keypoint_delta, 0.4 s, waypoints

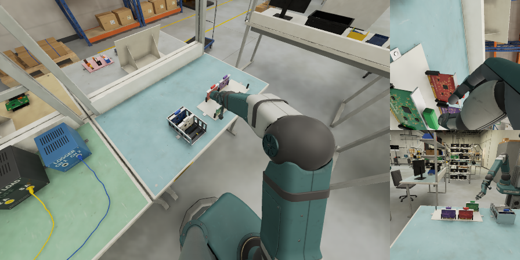R 150 570 567, 45 77 46, -72 0 69, 8, tips 15 30 125, 16 64 126, 6 43 74. Base. Head 52 58. Camera 716, 0 85 53, 100 0 0

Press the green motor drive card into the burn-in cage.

R500500500503500496496499503t500500500i500500500m500500500 B542500500 E499500
